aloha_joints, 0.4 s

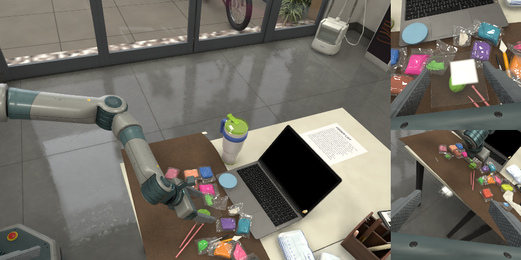R joints 54 26 -33 121 -104 83 -14, 578 -1 281, 25 77 -59, 97 -17 18, 128. L joints 72 40 -81 81 34 -84 -90, 804 424 68, 47 48 -74, 72 -70 0, 99. Torso joints 637. Camera 945 -159 1016, -24 68 -70, 92 39 7
[1.253, 0.701, -1.410, 1.410, 0.597, -1.458, -1.567, 0.77, 0.940, 0.456, -0.568, 2.109, -1.821, 1.453, -0.244, 1.00, 0.637]

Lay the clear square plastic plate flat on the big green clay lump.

[1.228, 0.689, -1.416, 1.378, 0.577, -1.423, -1.558, 0.73, 0.940, 0.456, -0.568, 2.109, -1.821, 1.453, -0.244, 1.00, 0.637]
